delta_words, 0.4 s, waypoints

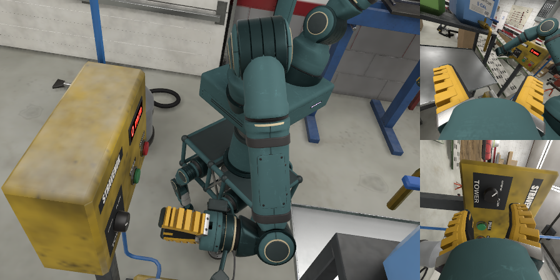R -14 531 308, -100 1 9, -3 -97 -26, 59. L 606 400 609, -64 7 -77, -77 -19 62, 87. Camera 1550, 9 70 71, 99 -12 0

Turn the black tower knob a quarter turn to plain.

R left 62 up 1 near 1 tipaway 0 close 1 L right 0 open 1
